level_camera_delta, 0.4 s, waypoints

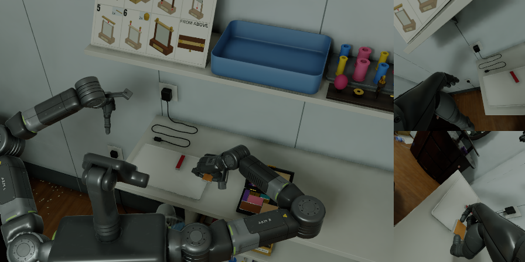R 32 1207 1017, 5 97 24, -94 -3 34, 20, tips 17 22 107, 17 70 108, 6 45 62, -10 43 56, -22 42 51. L -297 931 1047, 0 100 0, 4 0 -100, 96, tips 15 12 123, 21 -106 124, 4 -106 125, -13 -107 122, -28 -104 102. Camera 1255, 0 69 73, 100 1 0

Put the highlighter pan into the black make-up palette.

R649503444500500502485t500505498i501493498m500500500r500500500l501499500 L500500500500500500500
